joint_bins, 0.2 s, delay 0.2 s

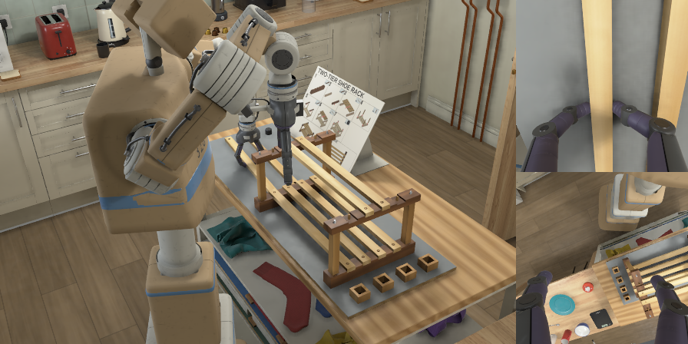R joints 144 28 -100 116 -84 50 87, 284 -199 526, 0 0 -100, 0 100 0, 126, tips 0 -74 146, 0 74 147. L joints 56 67 -122 57 -26 17 -64, 222 630 27, 0 0 -100, 94 35 -1, 24, tips 0 20 145, 0 -21 145. Torso joints 749. Base. Camera 195 -1260 1161, 3 85 -53, 100 -6 -5

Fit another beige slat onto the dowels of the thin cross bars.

128 128 128 128 128 128 128 255 128 128 128 128 128 128 132 131 128 133 125 126 126 12 128 126 127 128 128 128 128 128 128 128
